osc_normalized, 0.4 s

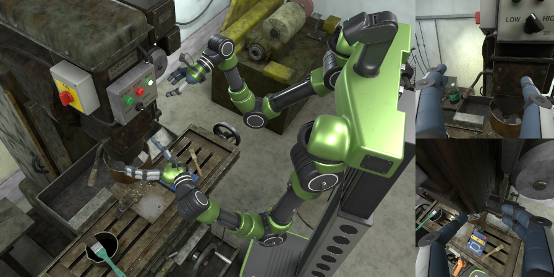R 641 -10 461, 74 26 -62, 30 -95 -5, 60, tips 0 -39 145, 12 38 147, -12 39 147. L 597 297 435, 99 -9 14, -8 -99 -7, 126, tips 0 75 146, 12 -74 147, -12 -74 147. Base. Camera 147 871 1355, 24 -60 -77, -93 -37 1

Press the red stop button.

[-0.303, 0.283, -0.566, -0.074, 0.464, -0.143, 0.04, 0.000, 0.000, 0.000, 0.000, 0.000, 0.000, 0.000, 0.000, 0.000, 0.023, -0.111, 0.606, -0.175, 0.023, -0.078, -1.00, 0.000, 0.000, 0.000, 0.000, 0.000, 0.000, 0.000, 0.000, 0.000, 0.000, 0.000, 0.000]
